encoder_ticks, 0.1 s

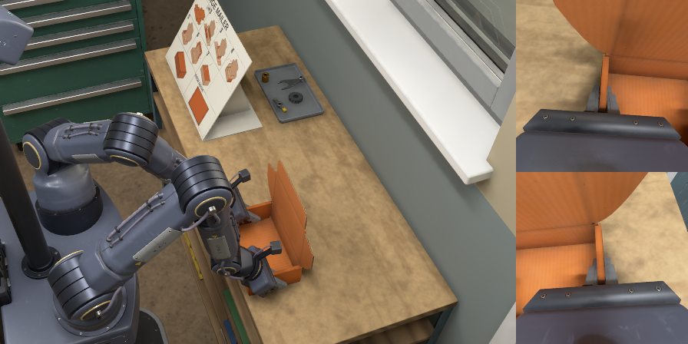R joints -14 49 -17 123 17 -29 -17, 502 -181 842, 62 -1 -78, -2 -100 0, 9. L joints -61 72 -45 113 -3 -16 46, 510 29 844, 64 -1 -77, -1 -100 0, 10. Torso joints 541. Base. Camera 123 -951 2210, 25 62 -75, 94 -34 3
1890,2605,1858,3443,2241,1716,1859,9,1358,2873,1541,3336,2009,1870,2568,10,541,0,0,2048

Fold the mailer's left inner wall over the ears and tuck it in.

1902,2607,1868,3450,2220,1687,1864,0,1362,2905,1542,3328,2025,1855,2577,9,540,0,0,2048
